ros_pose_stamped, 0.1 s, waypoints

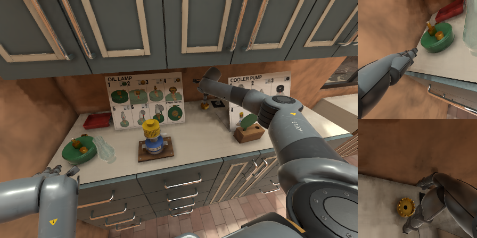R 768 -415 88, 1 0 -100, 83 -56 1, 96, tips 16 -12 122, 29 105 124, 6 107 124, -13 40 66. L 396 322 63, 3 4 -100, -76 -64 -5, 29, tips 58 -103 74, 34 -145 95, 6 -153 101, -22 -144 97. Base. Head -17 41. Camera 131 -25 531, 72 -22 -66, -30 -96 0
right_pose: {position: {x: 0.7679, y: -0.4149, z: 0.0879}, orientation: {x: 0.883, y: 0.469, z: 0.004, w: 0.003}}
right_gripper: {position: 0.0960}
right_thumb: {thumb_x: 0.0165, thumb_y: -0.0123, thumb_z: 0.1220}
right_index: {index_x: 0.0290, index_y: 0.1052, index_z: 0.1238}
right_middle: {middle_x: 0.0056, middle_y: 0.1066, middle_z: 0.1244}
right_ring: {ring_x: -0.0131, ring_y: 0.0400, ring_z: 0.0663}
left_pose: {position: {x: 0.3961, y: 0.3225, z: 0.0633}, orientation: {x: -0.907, y: 0.421, z: -0.004, w: 0.024}}
left_gripper: {position: 0.0291}
left_thumb: {thumb_x: 0.0578, thumb_y: -0.1032, thumb_z: 0.0743}
left_index: {index_x: 0.0336, index_y: -0.1446, index_z: 0.0945}
left_middle: {middle_x: 0.0056, middle_y: -0.1528, middle_z: 0.1013}
left_ring: {ring_x: -0.0219, ring_y: -0.1443, ring_z: 0.0973}
base: {forward: 0.0000, left: 0.0000, turn_left: 0.000}
head: {pan: -0.300, tilt: 0.722}

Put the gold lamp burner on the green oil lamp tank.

right_pose: {position: {x: 0.7679, y: -0.4149, z: 0.0819}, orientation: {x: 0.883, y: 0.469, z: 0.004, w: 0.003}}
right_gripper: {position: 0.0906}
right_thumb: {thumb_x: 0.0165, thumb_y: -0.0013, thumb_z: 0.1240}
right_index: {index_x: 0.0280, index_y: 0.0992, index_z: 0.1248}
right_middle: {middle_x: 0.0056, middle_y: 0.1004, middle_z: 0.1244}
right_ring: {ring_x: -0.0132, ring_y: 0.0400, ring_z: 0.0661}
left_pose: {position: {x: 0.3958, y: 0.3228, z: 0.0635}, orientation: {x: -0.906, y: 0.421, z: -0.008, w: 0.025}}
left_gripper: {position: 0.0279}
left_thumb: {thumb_x: 0.0580, thumb_y: -0.1036, thumb_z: 0.0745}
left_index: {index_x: 0.0334, index_y: -0.1441, index_z: 0.0955}
left_middle: {middle_x: 0.0056, middle_y: -0.1529, middle_z: 0.1012}
left_ring: {ring_x: -0.0220, ring_y: -0.1447, ring_z: 0.0967}
base: {forward: 0.0003, left: 0.0000, turn_left: -0.001}
